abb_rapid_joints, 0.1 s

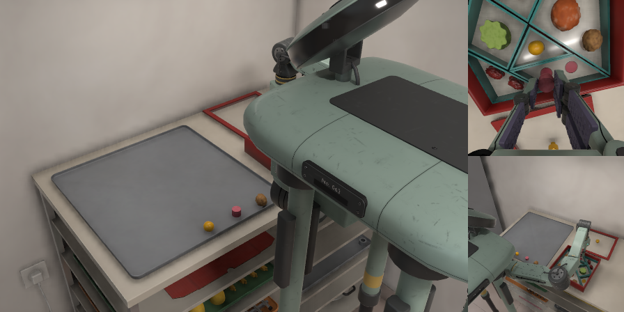R joints 85 100 -81 96 -79 98 -152, 645 -310 82, 0 0 -100, 28 96 0, 23. Torso joints 586. Base. Camera -371 615 868, 68 -49 -55, -59 -81 -1
MoveAbsJ [85.3,99.5,-80.7,95.7,-79.5,98.0,-151.8], vmax, fine, tool0;
g_MoveTo 23.3;
Set_torso [586.2];
Set_base [0.0,0.0,0.0];

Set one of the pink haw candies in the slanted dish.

MoveAbsJ [85.5,98.2,-82.1,96.6,-80.8,96.7,-151.5], vmax, fine, tool0;
g_MoveTo 20.5;
Set_base [-0.1,-0.1,0.0];
